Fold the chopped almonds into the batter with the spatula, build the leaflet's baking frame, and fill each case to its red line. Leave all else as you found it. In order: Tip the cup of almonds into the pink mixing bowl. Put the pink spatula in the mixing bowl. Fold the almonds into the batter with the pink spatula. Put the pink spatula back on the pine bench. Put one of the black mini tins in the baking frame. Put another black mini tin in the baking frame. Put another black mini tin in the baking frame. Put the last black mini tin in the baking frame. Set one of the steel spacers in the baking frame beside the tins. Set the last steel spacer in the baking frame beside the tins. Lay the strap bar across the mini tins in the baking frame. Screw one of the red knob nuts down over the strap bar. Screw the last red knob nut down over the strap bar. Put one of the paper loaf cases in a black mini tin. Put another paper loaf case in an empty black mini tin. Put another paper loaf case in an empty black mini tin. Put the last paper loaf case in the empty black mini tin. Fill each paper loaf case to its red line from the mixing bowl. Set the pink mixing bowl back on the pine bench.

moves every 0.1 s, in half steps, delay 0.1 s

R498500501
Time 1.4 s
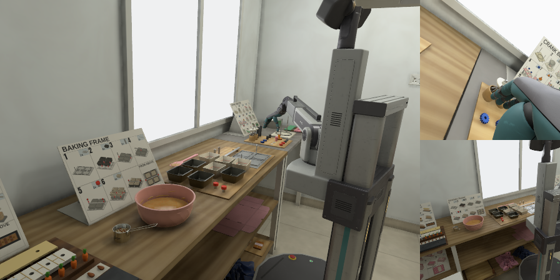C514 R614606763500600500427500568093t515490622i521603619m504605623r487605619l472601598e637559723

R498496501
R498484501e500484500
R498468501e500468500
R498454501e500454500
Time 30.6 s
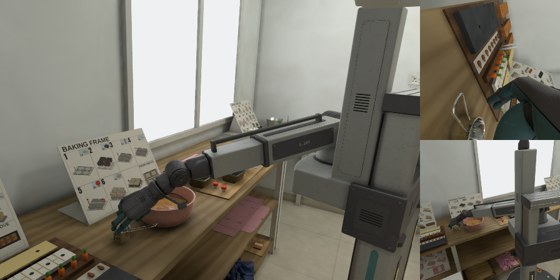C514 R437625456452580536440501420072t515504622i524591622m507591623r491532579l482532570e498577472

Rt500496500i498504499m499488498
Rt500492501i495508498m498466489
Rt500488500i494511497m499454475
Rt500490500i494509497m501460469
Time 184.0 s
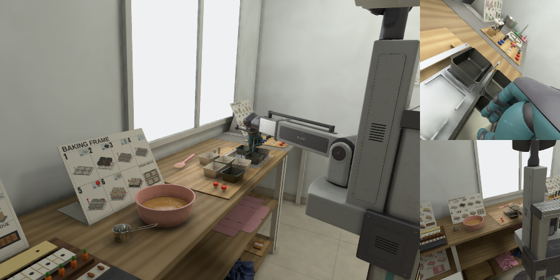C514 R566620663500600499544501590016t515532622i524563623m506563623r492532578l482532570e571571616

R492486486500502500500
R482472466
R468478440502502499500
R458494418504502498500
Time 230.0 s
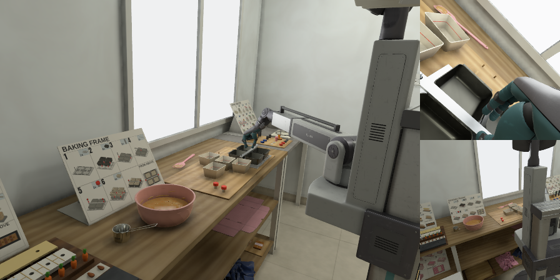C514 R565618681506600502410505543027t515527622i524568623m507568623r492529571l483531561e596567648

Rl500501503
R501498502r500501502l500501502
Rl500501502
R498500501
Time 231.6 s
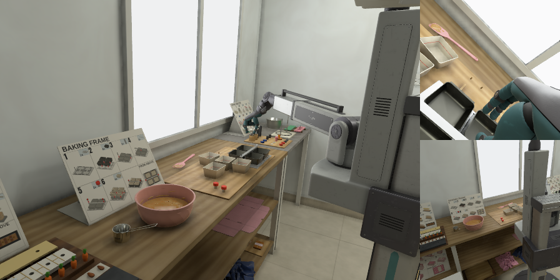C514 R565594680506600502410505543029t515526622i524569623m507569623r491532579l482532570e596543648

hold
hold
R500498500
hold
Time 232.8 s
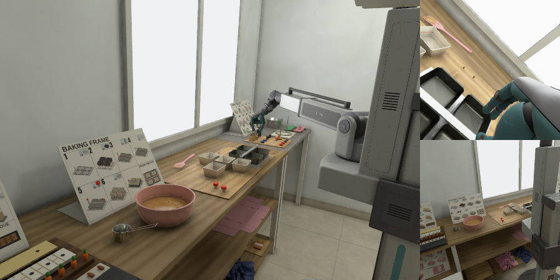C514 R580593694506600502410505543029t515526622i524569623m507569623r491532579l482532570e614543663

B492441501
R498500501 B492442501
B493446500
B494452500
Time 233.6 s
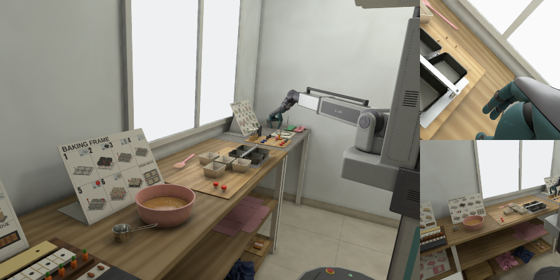C514 R612593720506600502410505543029t515526622i524569623m507569623r491532579l482532570e643543687

hold
hold
hold
hold
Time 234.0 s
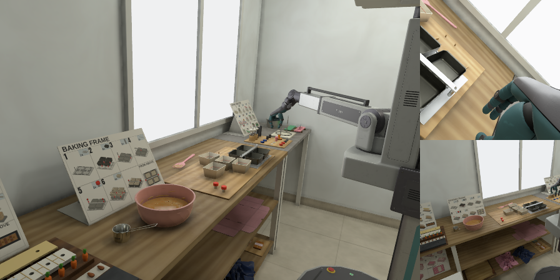C514 R612593720506600502410505543029t515526622i524569623m507569623r491532579l482532570e644543688

hold
hold
R497500497
R487500482500496500500t500497500i500504500m500503500
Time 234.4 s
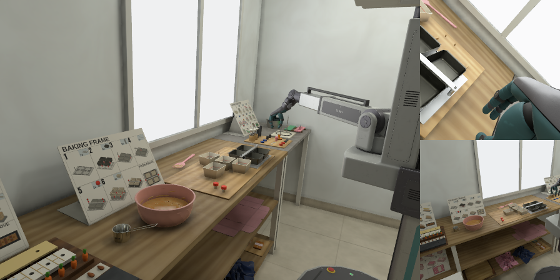C514 R612593720506600502410505543029t515526622i524569623m507569623r491532579l482532570e644543688

R474500461500492500500t500495500i500505500m500505500
R458500438500488500500
R446500419498486501500
R440500411498484501500
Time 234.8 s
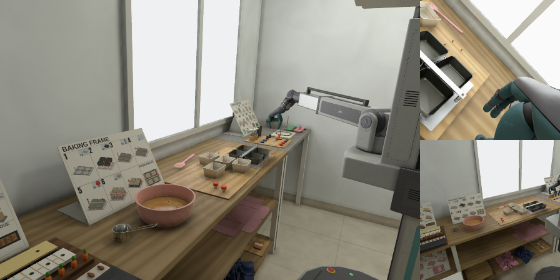C514 R605593710506600502407505537038t515521622i524574623m507574623r491532579l482532570e638543678

R439500409498482501500
R439500409498482501500
R440500411498484501500
R440500411498484501500
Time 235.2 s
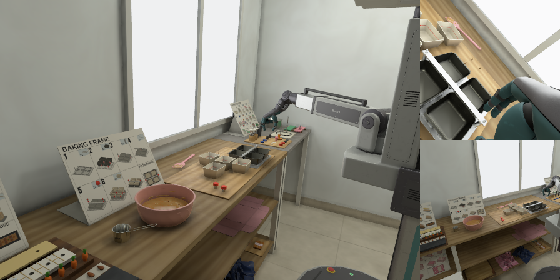C514 R594593693506600503404505526038t515521622i524574623m507574623r491532579l482532570e631543666

R439500409496482502500
R439502409496482502500
R440502411499484503500
R440500411499484503500
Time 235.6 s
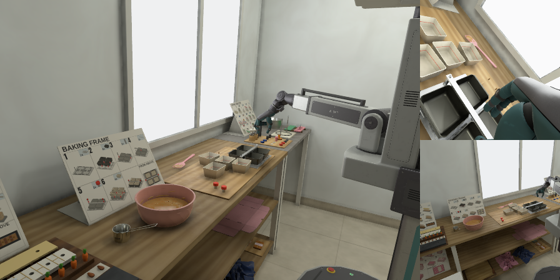C514 R579593671505600502401505513038t515521622i524574623m507574623r491532579l482532570e619544648

R440500411496482502500
R440500411496482502500
R440500411498484501500
R440500411498484501500
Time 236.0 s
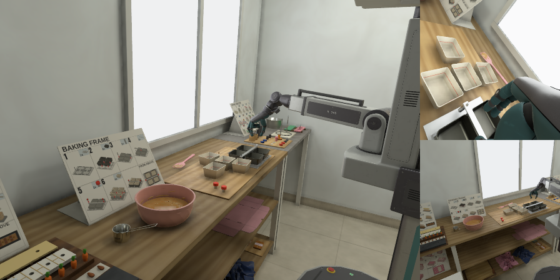C514 R568593654504600502400504501039t515521622i524574623m507574623r491532579l482532570e611544638

R440500411496482502500
R440500411497482503500
R440500411499484503500
R441500410498484501500
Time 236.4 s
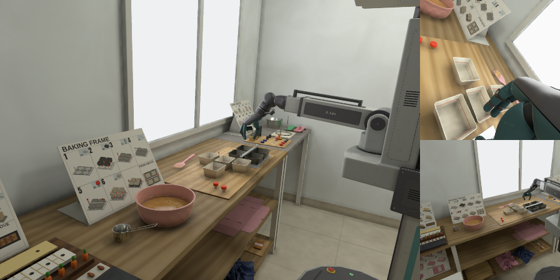C514 R555593634503600502401503489039t515521622i524574623m507574623r491532579l482532570e601544625

R442500412496482502500
R440500413496482502500
R440500411498484501500
R440500411498484501500
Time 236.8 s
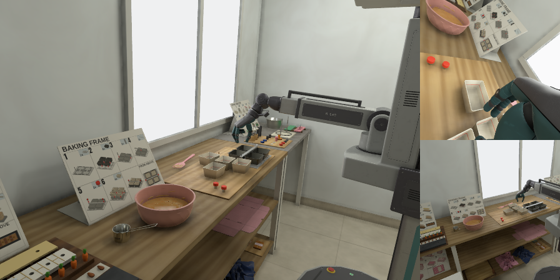C514 R541593612503600502403503475039t515521622i524574623m507574623r491532579l482532570e586544609

R440500413497484503500
R440500413497482503500
R440500413498482501500
R440498413498484501500
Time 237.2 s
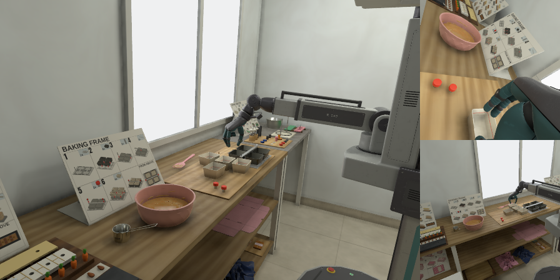C514 R530593594502600501407502464039t515521622i524574623m507574623r491532579l482532570e577544599

R440500413497484503500
R440506413497484503500
R445518417498484501500
R457548438498488501500
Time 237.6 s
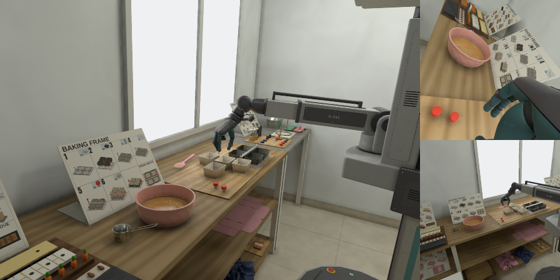C514 R517594575501600501412501453039t515521622i524574623m507574623r491532579l482532570e563545586

R472580462498492501500
R488600483
R497604499
R502592504
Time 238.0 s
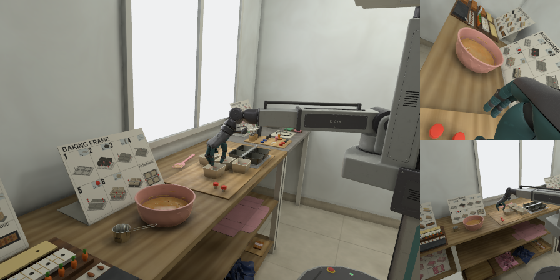C514 R510612565501600500415501447039t515521622i524574623m507574623r491532579l482532570e556562579

R502576504
R502550504
R500528504
R499512503
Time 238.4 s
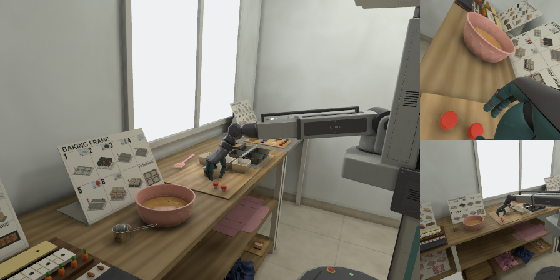C514 R510626565501600500415501447039t515521622i524574623m507574623r491532579l482532570e556572580

hold
hold
R501498502
hold
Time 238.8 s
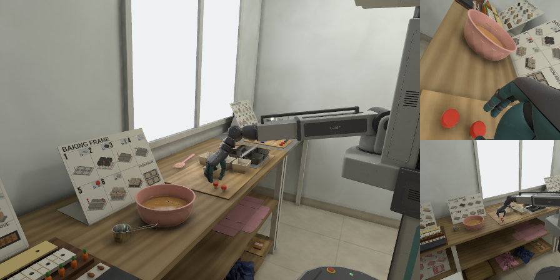C514 R510627565501600500415501447039t515521622i524574623m507574623r491532579l482532570e556573579

hold
R502498504
hold
hold
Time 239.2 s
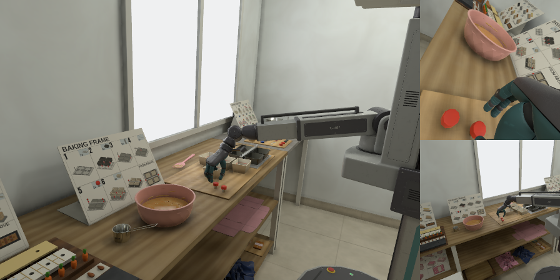C514 R510627565501600500415501447039t515521622i524574623m507574623r491532579l482532570e556573580

hold
R504514505499500503500
R508526507497500503500
R505528506
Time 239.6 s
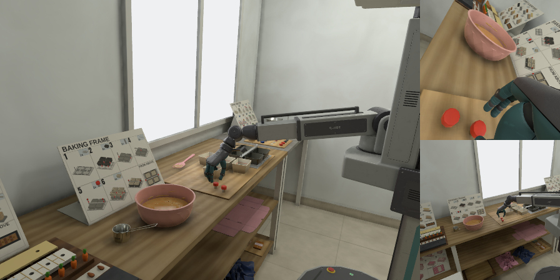C514 R511629565500600500415500447039t515521622i524574623m507574623r491532579l482532570e557575580

R502522504
R501512502
hold
hold
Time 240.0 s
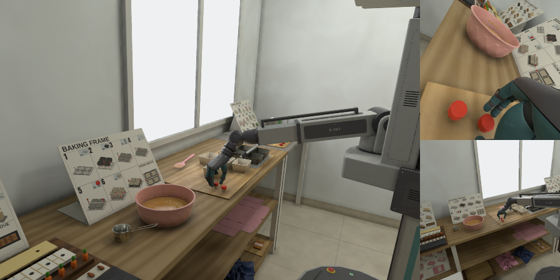C514 R511633566499600499415499447039t515521622i524574623m507574623r491532579l482532570e557578581

Rt500503500i500498500m500497500
Rt500507500i500495500m500494500
Rm500494500
Rt500505500i500495500m500494500
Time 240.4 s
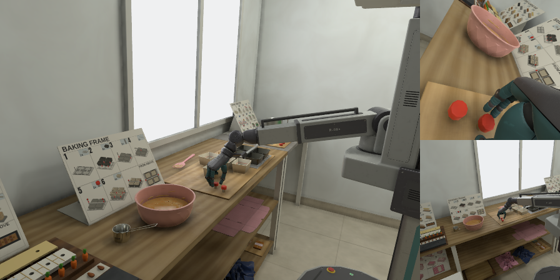C514 R511633566499600499415499447031t515525622i524571623m507570623r491532579l482532570e557578581

Rt500504500i500495500m500494500
Rt500504500i500495500m500494500
Rt500504500i500495500m500494500
Rt500500499i500495499m500499499
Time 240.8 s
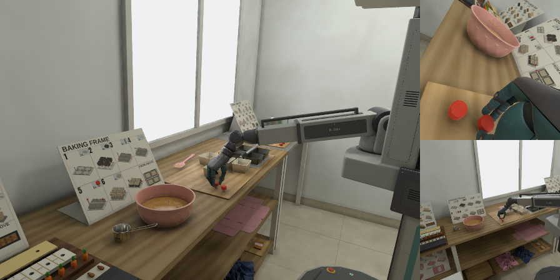C514 R511633566499600499415499447021t515529622i524565623m507564624r491532579l482532570e557578581

Rt500502499i500499500m500497499
Rt501510497i499497499m499494497r500499498l500500499
Rt502517495i499495499m499492497r500499496l501499496
Rt502515496
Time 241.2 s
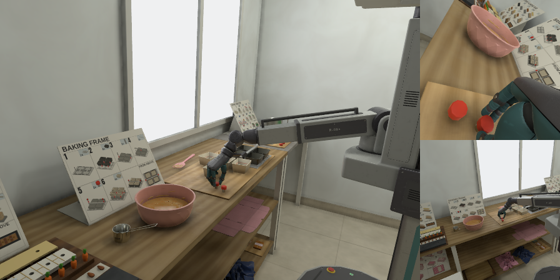C514 R511633566499600499415499447019t515529622i524564623m506563623r491531578l482532570e557578581

R499496503t501514496i499494499r500499496l502499496
R499480503t501513496i499493498r500499496l502500496
R499460503r500499496l501500496
R501440502r500499496l501499496
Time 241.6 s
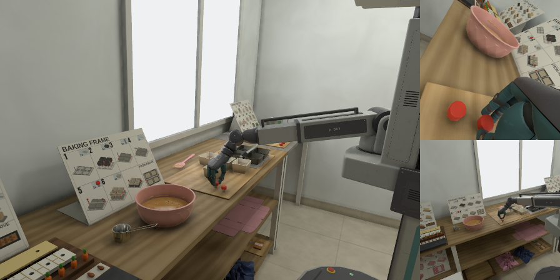C514 R511630566499600499415499447018t515530622i524564623m506563623r492530574l484531564e557575581

R502426504r500499496l500499496
R509422524t500513496r500499496l500500496
R520430548500498500500r500499496
R533458573t501515495i499492499m500492497r500499496
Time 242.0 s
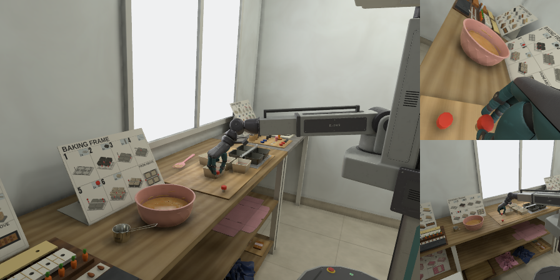C514 R512615569499600499415499447018t515530622i524564623m506563623r492529569l483530559e560561585

R541484591499498498500t501516494i498491498m500491496r500500496l500500498
R543498599499496498500t501518493i498490498m500490496
R543500599r500500497
R545502598502498499500r500500497
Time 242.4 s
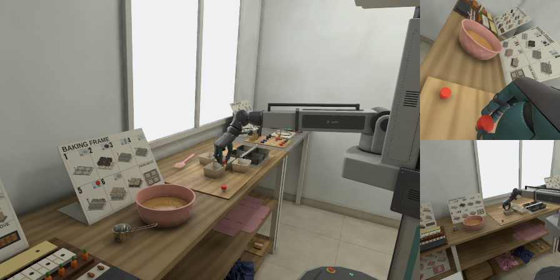C514 R520611585499600499416499446018t515530622i524563623m506563623r492528566l483531557e565560597

R544500596502498499500
R542500597
R543500599500496500500
R545500598
